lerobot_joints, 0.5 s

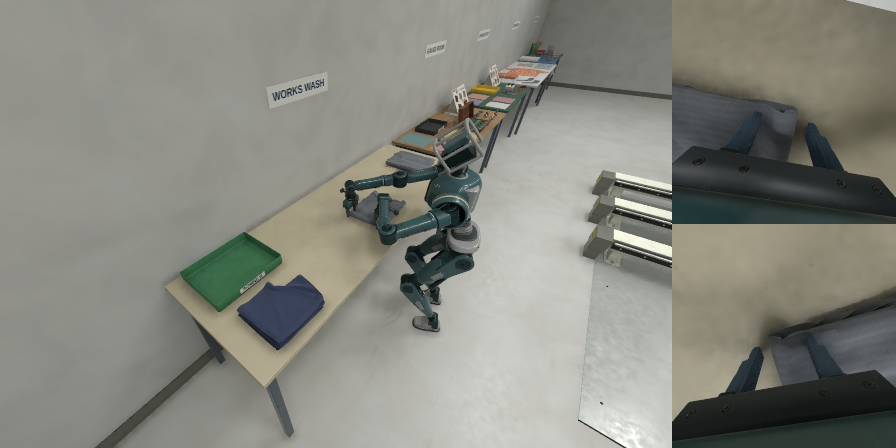R joints 84 -23 -91 3 -96 88 -133, 596 2 26, -3 -10 -99, -35 -93 11, 61. L joints 74 34 -85 114 -103 85 59, 390 69 25, 2 -12 -99, 35 93 -10, 61. Torso joints 320. Base. Camera 216 1428 1110, 25 -74 -62, -95 -31 -2
{"right_j1.pos": 83.6, "right_j2.pos": -23.1, "right_j3.pos": -91.4, "right_j4.pos": 2.6, "right_j5.pos": -95.7, "right_j6.pos": 88.5, "right_j7.pos": -133.5, "right_grip.pos": 55, "left_j1.pos": 74.4, "left_j2.pos": 33.7, "left_j3.pos": -84.6, "left_j4.pos": 113.7, "left_j5.pos": -103.1, "left_j6.pos": 85.4, "left_j7.pos": 58.6, "left_grip.pos": 56, "t1.pos": 320.0, "forward.pos": 0.0, "left.pos": 0.0, "turn_left.pos": 0.0}

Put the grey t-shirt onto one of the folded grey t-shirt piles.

{"right_j1.pos": 82.7, "right_j2.pos": -22.5, "right_j3.pos": -91.6, "right_j4.pos": 3.6, "right_j5.pos": -95.9, "right_j6.pos": 87.7, "right_j7.pos": -132.9, "right_grip.pos": 55, "left_j1.pos": 73.6, "left_j2.pos": 33.6, "left_j3.pos": -85.2, "left_j4.pos": 113.3, "left_j5.pos": -104.1, "left_j6.pos": 84.7, "left_j7.pos": 58.4, "left_grip.pos": 56, "t1.pos": 319.9, "forward.pos": 0.0, "left.pos": 0.2, "turn_left.pos": 0.0}
